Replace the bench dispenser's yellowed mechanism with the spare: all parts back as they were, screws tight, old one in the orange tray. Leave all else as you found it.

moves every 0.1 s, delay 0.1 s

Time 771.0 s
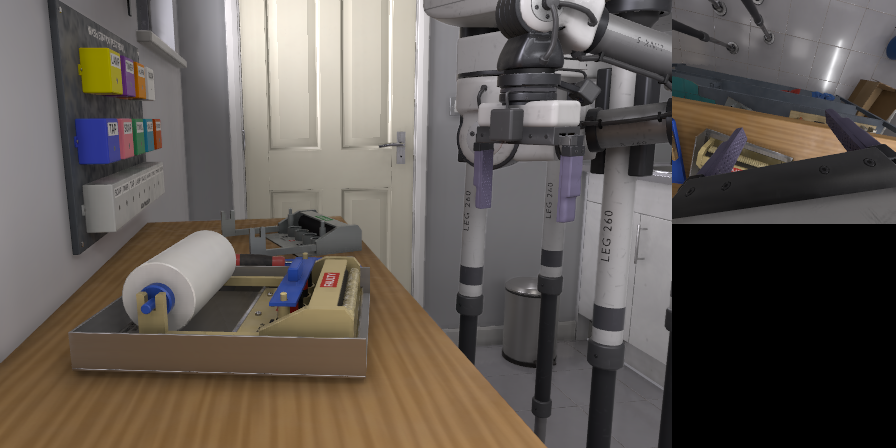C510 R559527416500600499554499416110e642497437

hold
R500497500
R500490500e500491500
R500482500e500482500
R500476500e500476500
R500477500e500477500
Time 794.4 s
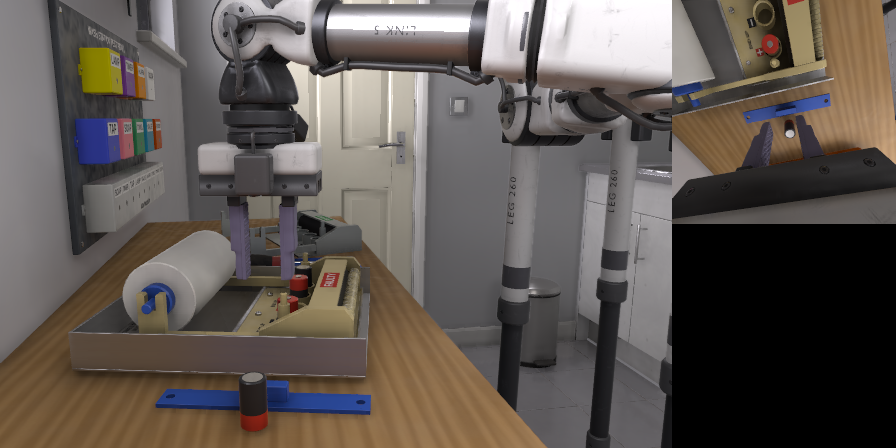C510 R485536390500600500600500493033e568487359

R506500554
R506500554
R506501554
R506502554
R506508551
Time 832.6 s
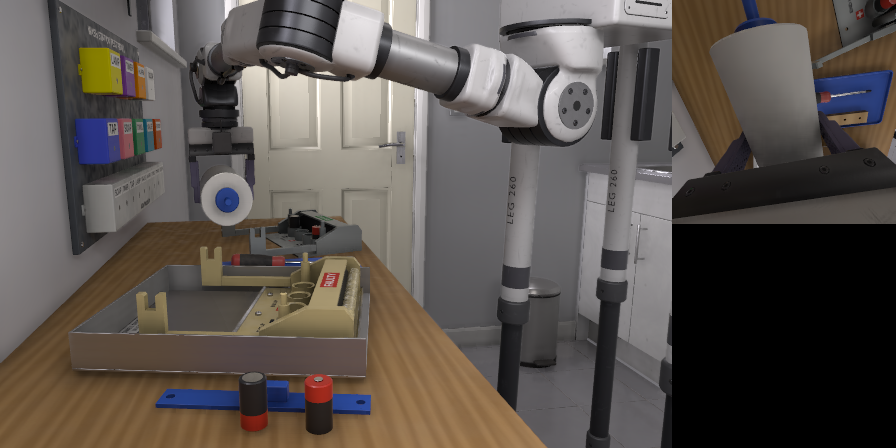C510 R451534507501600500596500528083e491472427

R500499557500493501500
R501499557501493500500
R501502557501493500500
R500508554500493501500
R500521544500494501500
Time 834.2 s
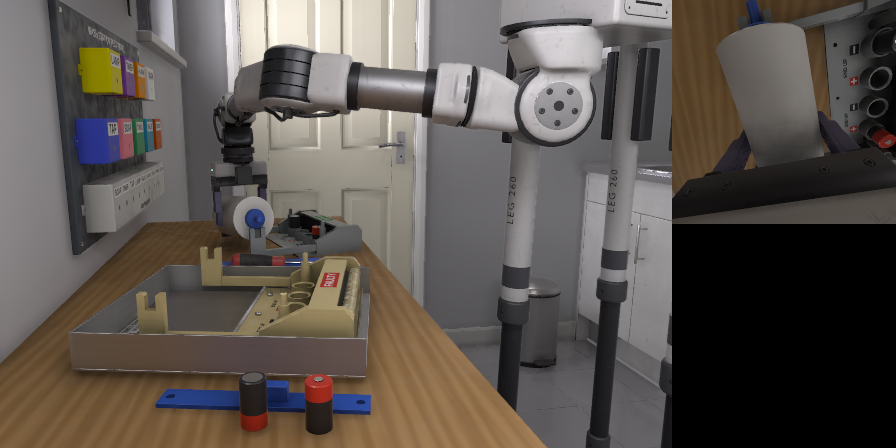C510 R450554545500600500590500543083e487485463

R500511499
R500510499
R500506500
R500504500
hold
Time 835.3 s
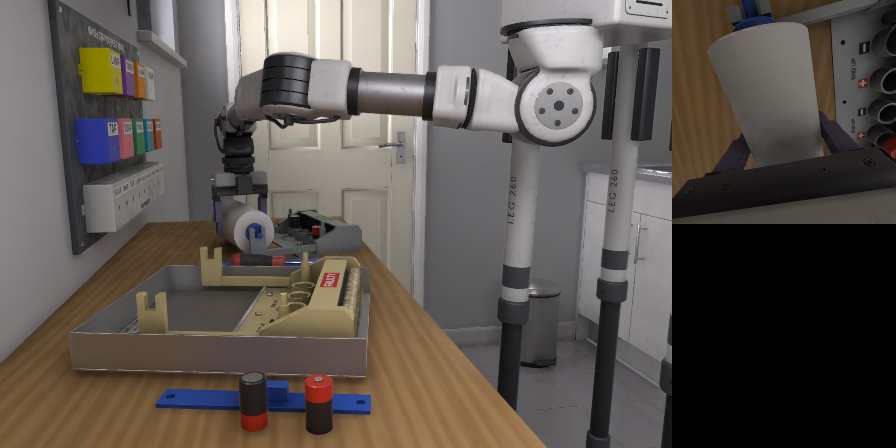C510 R450558545500600500590500543086e486487463

hold
R500498500
R500491500
R500482500
R500475500
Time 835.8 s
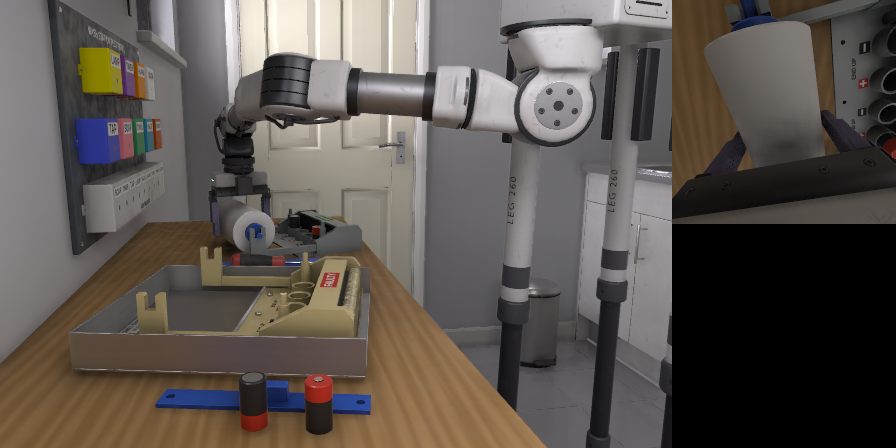C510 R450556545500600500590500543098e487486463

R500472500
R500474499
R500478500
R500487500
hold
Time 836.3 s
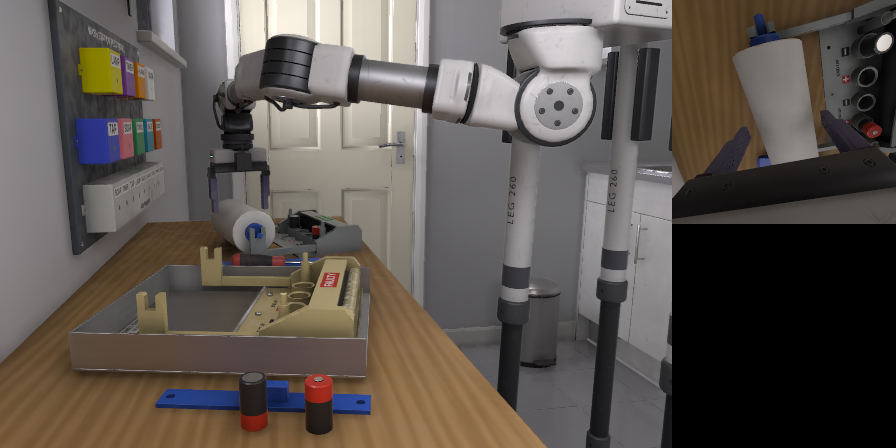C510 R450544545500600500590500543098e487480463

hold
hold
hold
R500488500500500500460
R500476497500498499460
R503472482498487496460
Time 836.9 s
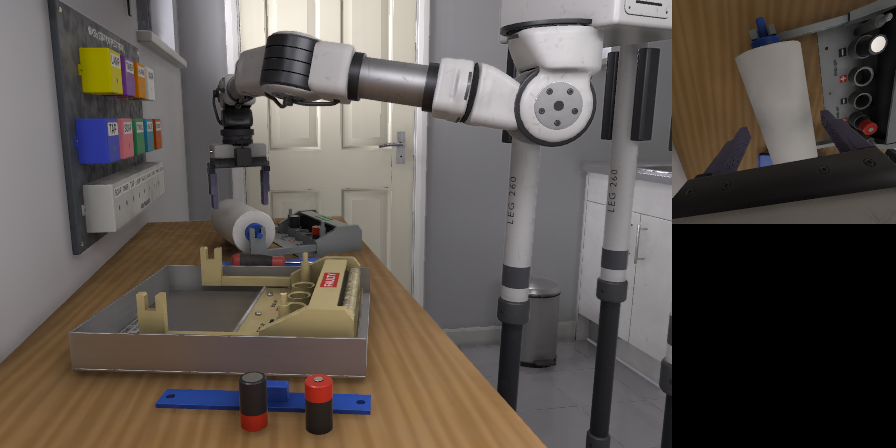C510 R450540545500600500590500543098e488478463

R507478466496474493500
R510487455494465490500
R511494451493462488460
R511499450493461488469
R511500450493460488500
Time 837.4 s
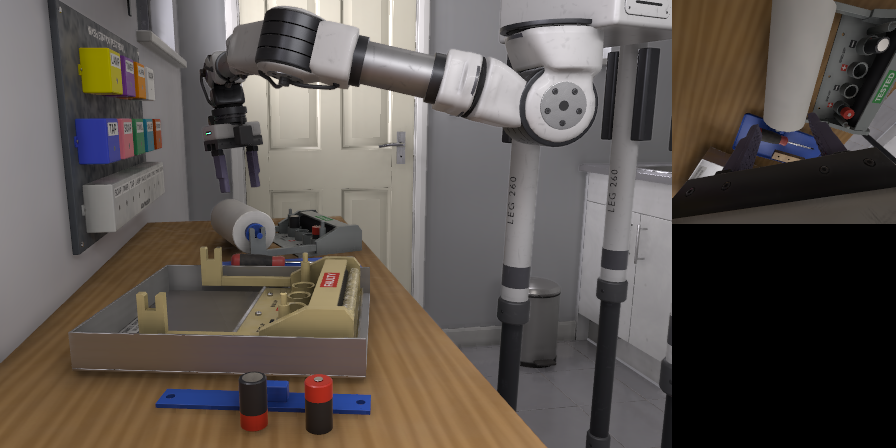C510 R455532526516599496557494582058e488473446

R511503451493460488500
R511507453494462488500
R510519460495467490500
R507530469496475492500
R504534483497485495500
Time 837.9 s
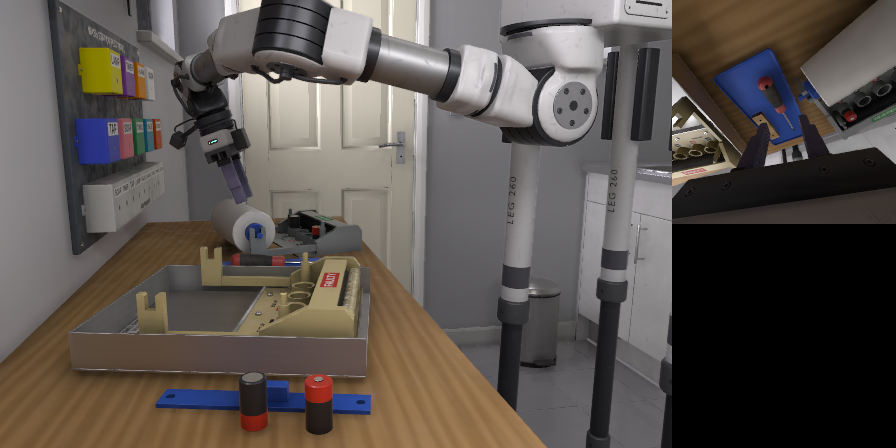C510 R460537503535594504495498600041e490475426

R501530493
R501519499
hold
hold
hold
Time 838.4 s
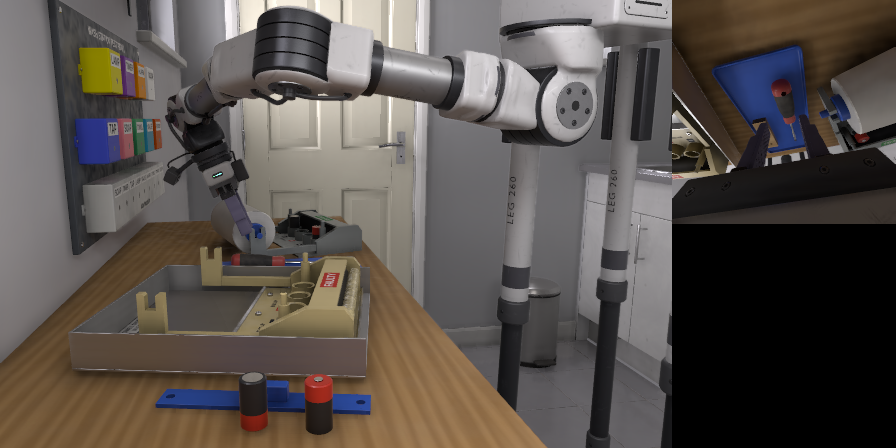C510 R461548500537593505486500599041e490479424

hold
R499506502
R498513504
R499522503
R500526501
R500528500
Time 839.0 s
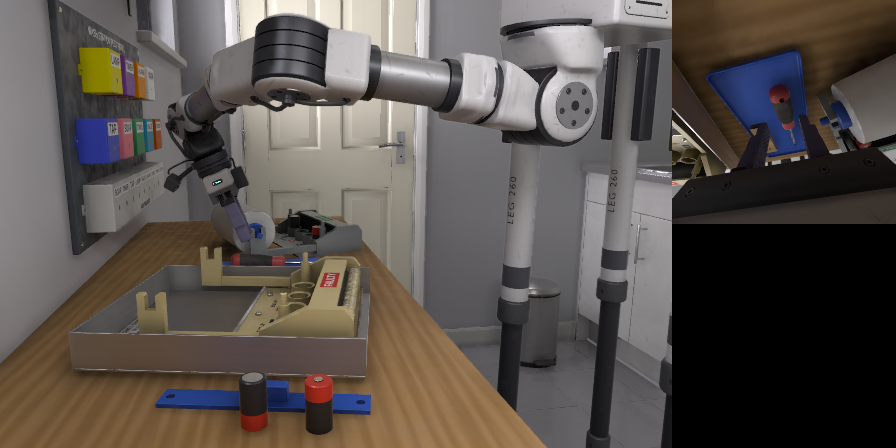C510 R460554501537593505486500599041e489483425

R500526501
R500521501
R500516500
R500509499
hold
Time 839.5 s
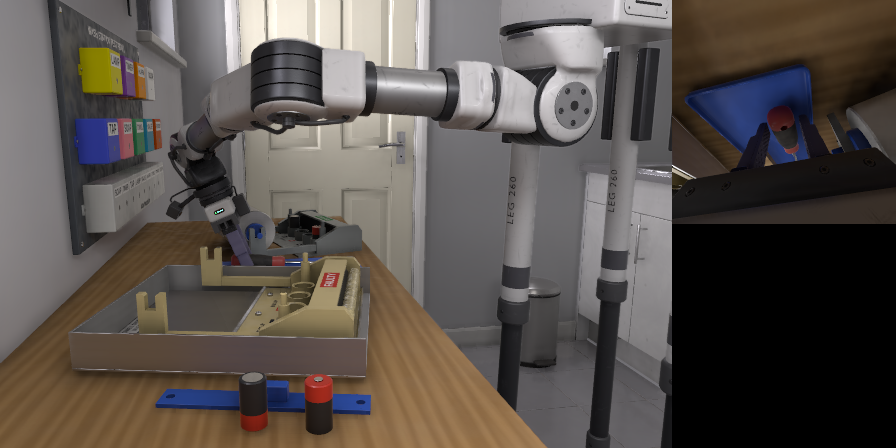C510 R460565501537593505486500599041e488488426

R500500500
hold
hold
hold
R500500500500500500493
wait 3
R500500500500500500493
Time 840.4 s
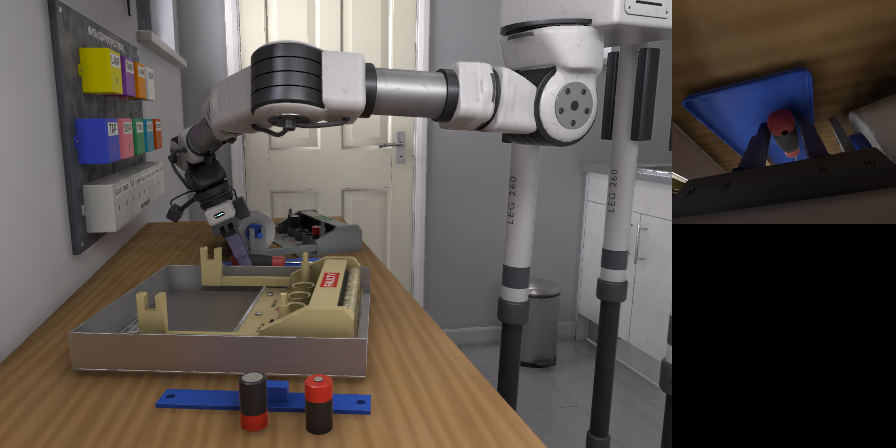C510 R460565501537593505486500599034e488488426

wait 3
R500500500500500500493
hold
hold
R499481499499500508500
R499462499498500516500
R499450500498500521500
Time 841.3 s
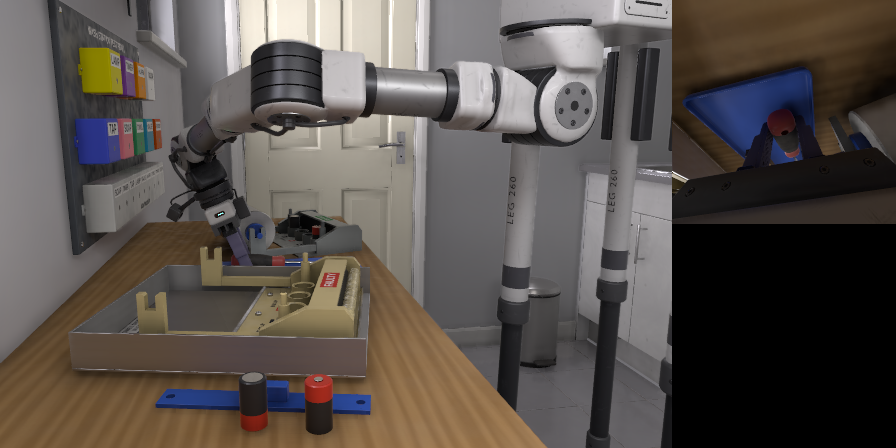C510 R460561501530595504486500599032e490481424

R499452500498500520500
R498455500497500519500e515458492
R498458499497500519500e512473491
R499462500497501520500e509487488
R499465500498502520500e506496488
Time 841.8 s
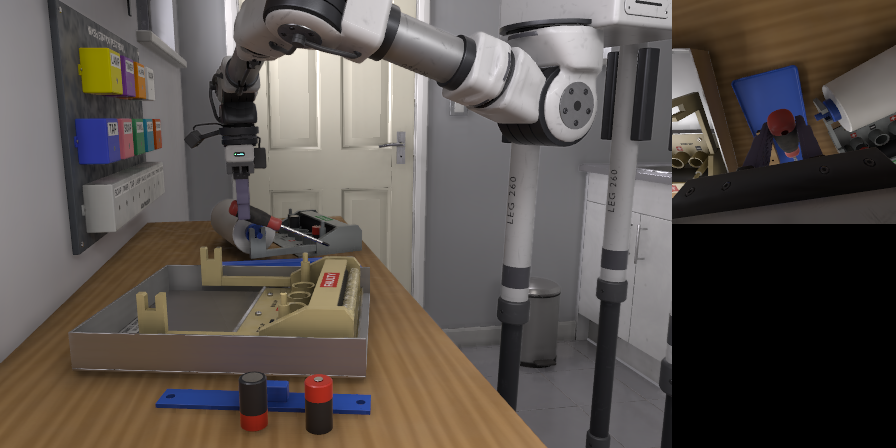C510 R459537501495600499486500599032e496463419

R500469501498503520500e504501489
R500472501498504521500e502505490
R500477500498505521500e499513491
R500481500499506520500e501507491
R500486501500506520500e504498493
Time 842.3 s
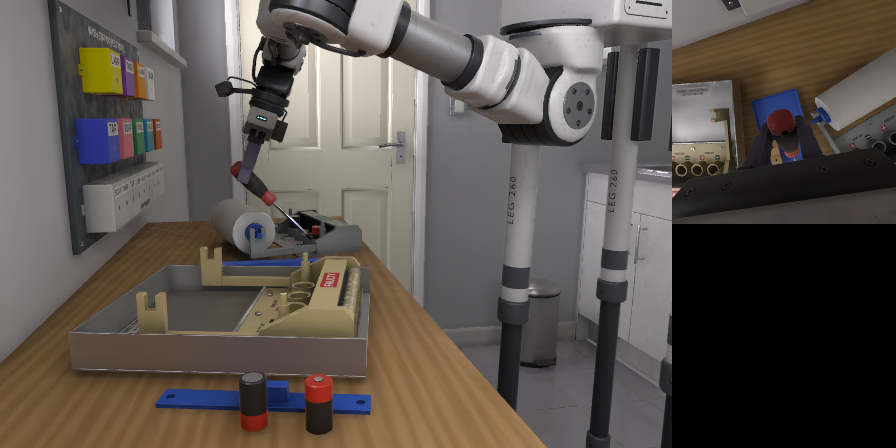C510 R459523501459591497493500600032e497466413

R500490501500506520500e503500493
R501495500500506521500e500509493
R501499500500506521500e500508494
R500503500501505520500
R499506500501503520500
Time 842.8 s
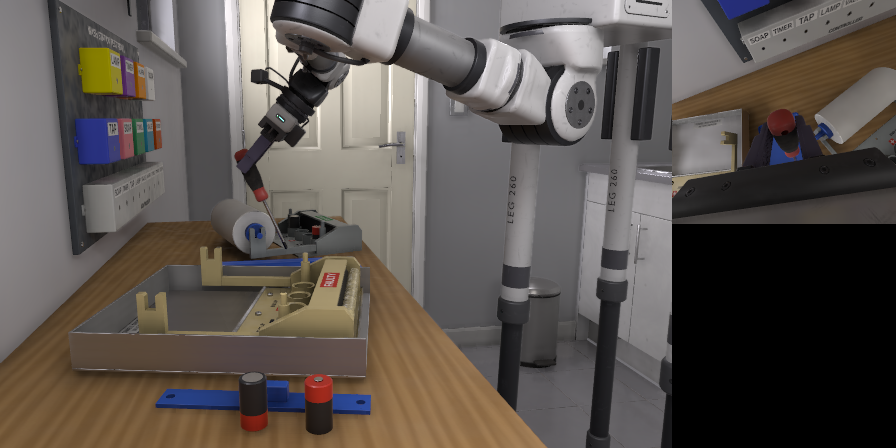C510 R459519501429570503504500600032e498468410

R499510500501502520500
R499513500501501519500
R499513501501501512500
R500511501501500505500
R500506501
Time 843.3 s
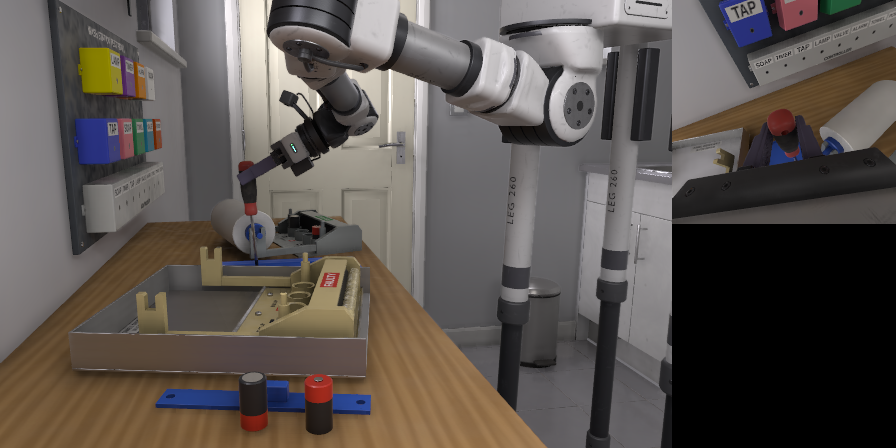C510 R459525502412547506506500600032e496470414

hold
hold
hold
R499505500500500499507
R500505500500500498500
R505505500500500493500
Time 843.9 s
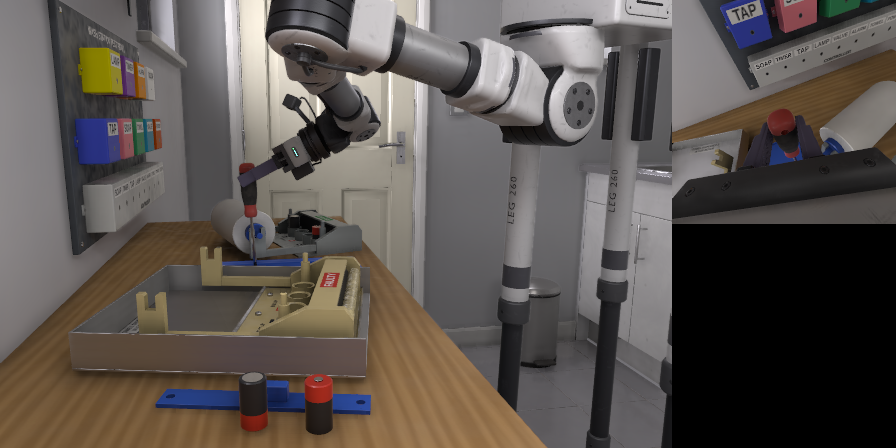C510 R459525502411545505506500600032e496470414

R510506499499500488500
R514506499499500484500
R514506499499500484500
R513506499499500484500
R511506499499501483500e504499492
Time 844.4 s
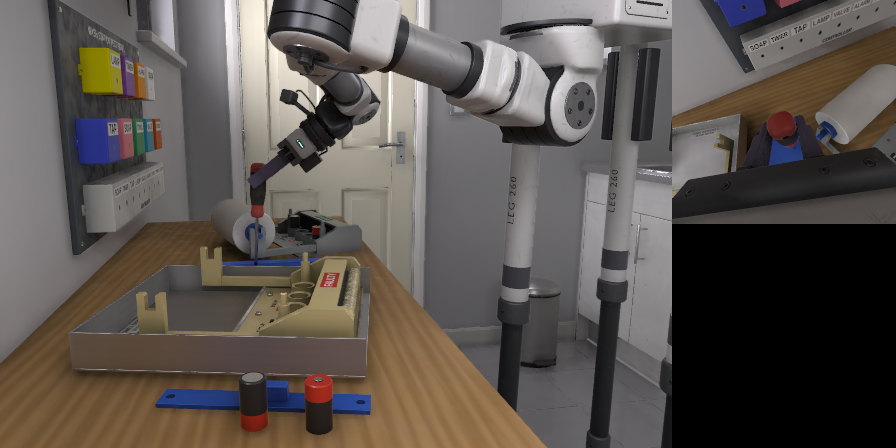C510 R465526501423563504506501600033e497470412

R508506499499500480500e503502492
R504506500499500477500
R501505500499500475500
R501505500499500475500
R501504501499500475500
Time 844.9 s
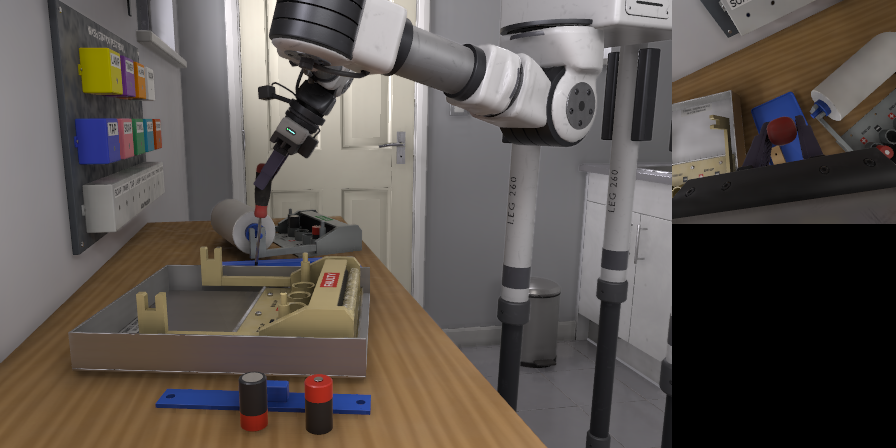C510 R467527501451587503506500600032e497472409

R502504501498500475500
R501504501498501475500
R502503501499501475500
R502503500499500476507
R502503500499500477500
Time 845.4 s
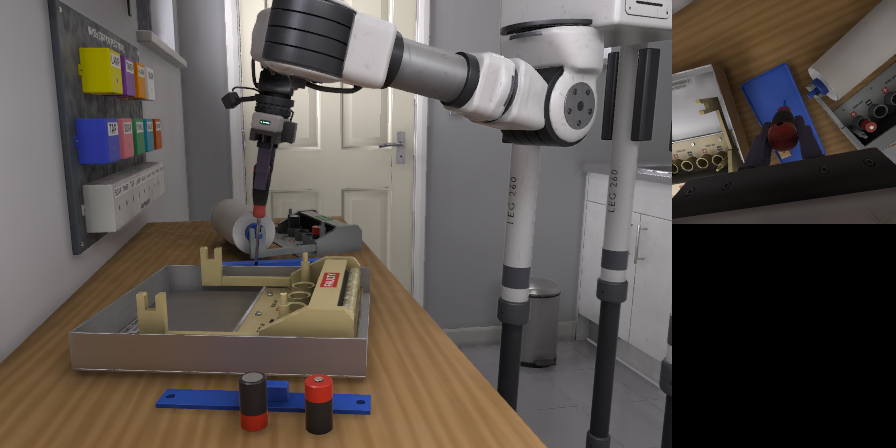C510 R468528501490599500506501600031e494477413

R501507501499500482500
R500510501499500487500
R499513501
R497515501
R493513501501500500500
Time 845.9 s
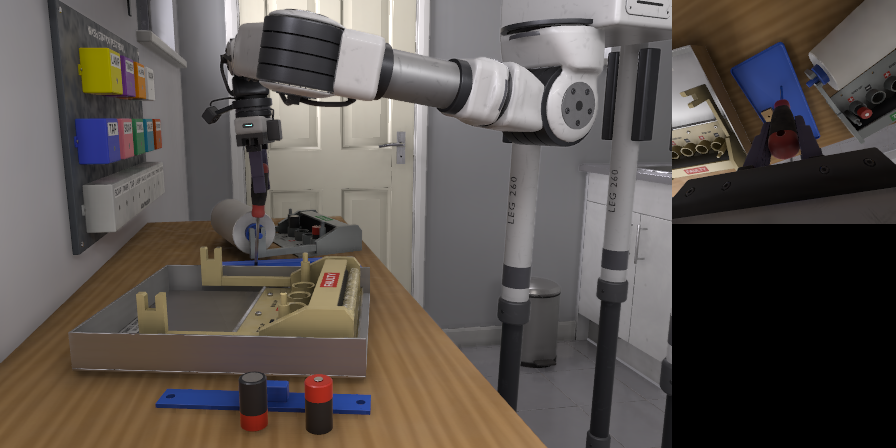C510 R468531501508600499506501600031e492481417

R489509501501500501500
R486506501501500502500
R486505502
R491504501
hold
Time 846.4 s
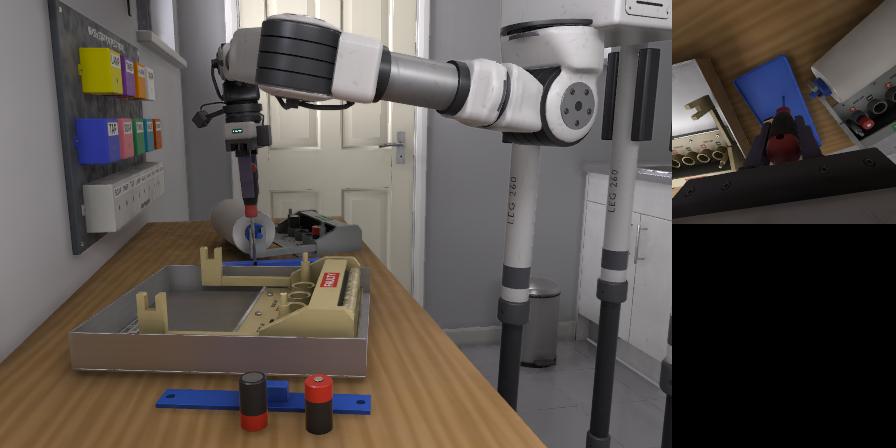C510 R462532501506600499506501600031e491482419

hold
hold
R500492501501500502490
R499480501501500504500
R499462501501501504500
R500452499500502503500
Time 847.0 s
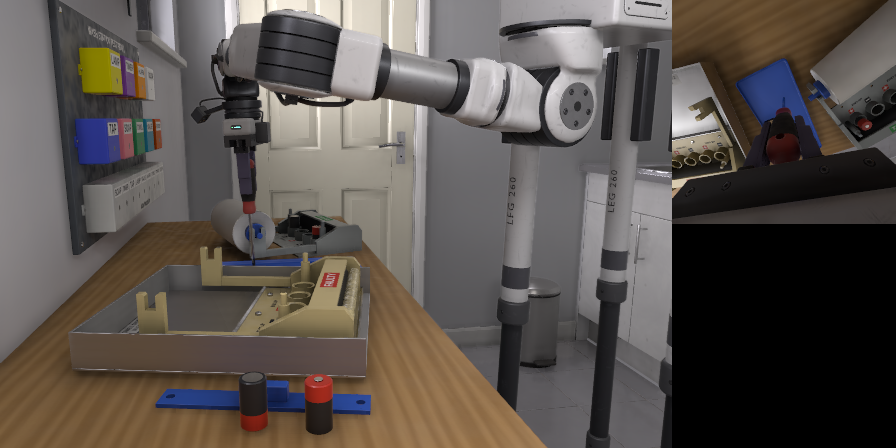C510 R462527502502600500506500600031e492477418

R500451490500511501500e506481496
R502458478500523500500e509485487
R504473463499538499500e516485473
R505486453499548499500e520489464
R506495449499554499500e523493460
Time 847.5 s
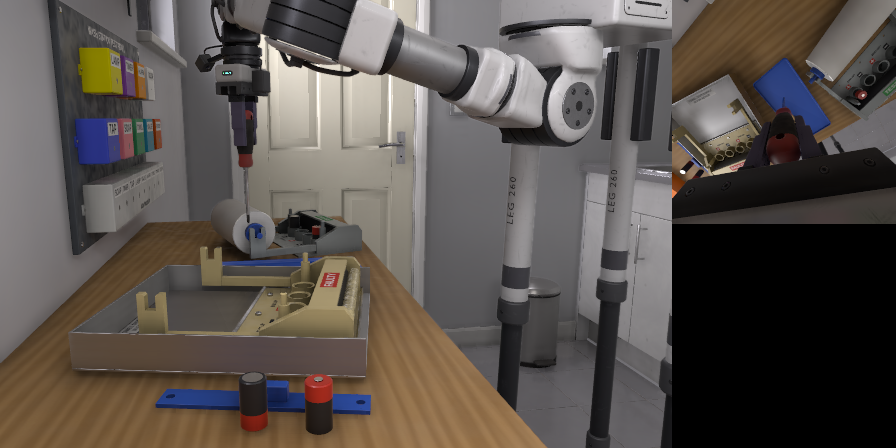C510 R463507491500600499544501590030e499469409

R506499448499555499500e524499460
R506500448498556499500e527497462
R506500448498555498500e530496463
R505500448499555499500e532498464
R505500448499555499500e535497465
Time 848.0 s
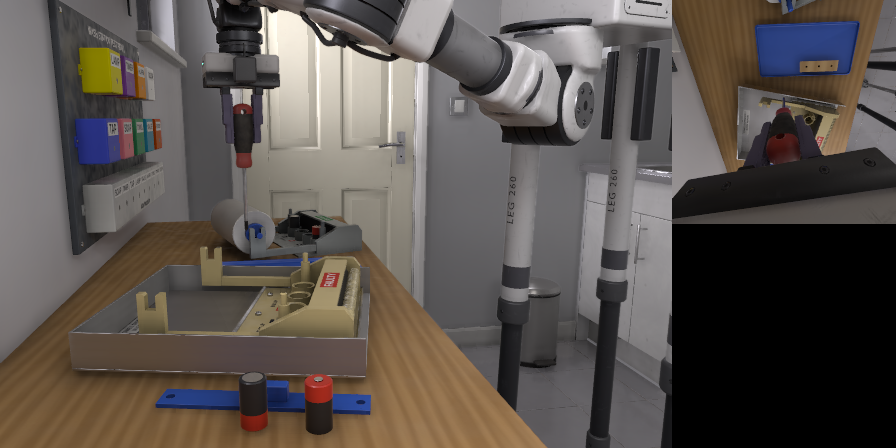C510 R466507464500600496599501516030e514467389

R505500448500556499500e534504467
R506500449500556499500e536502470
R506500449500556498500e534511471
R506499450500555499500e531514475
R505500450501554498500e533511477
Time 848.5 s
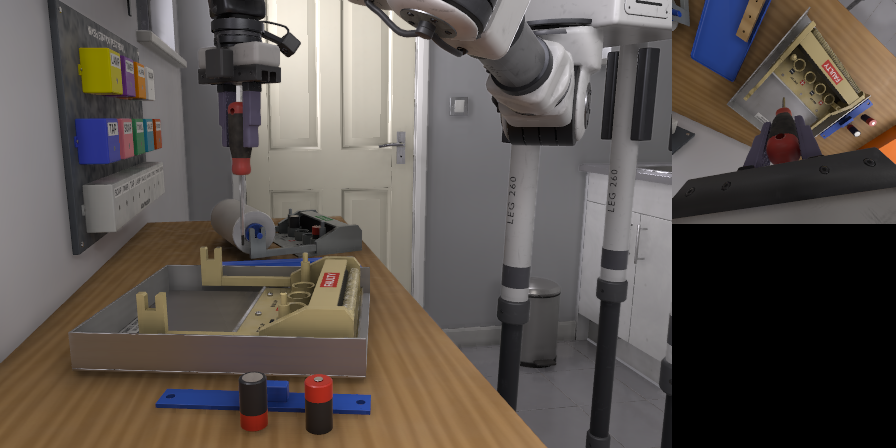C510 R470507438498600497568499427030e531471374

R505501451501553498500e532509480
R505505453501552499500e534501484
R505512456501550499500e535497486
R505523464500540499500e527506488
R504532475500528500500e516519490
